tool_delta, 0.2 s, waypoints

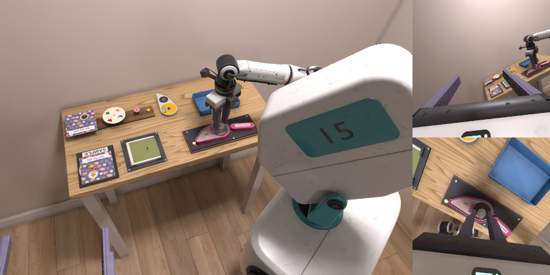R 85 802 704, 0 100 0, 73 0 69, 33. L -216 464 149, -27 9 96, 92 33 23, 128. Base. Camera 1667, 3 78 62, 100 -4 0

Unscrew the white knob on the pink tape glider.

R500500514 B500500500
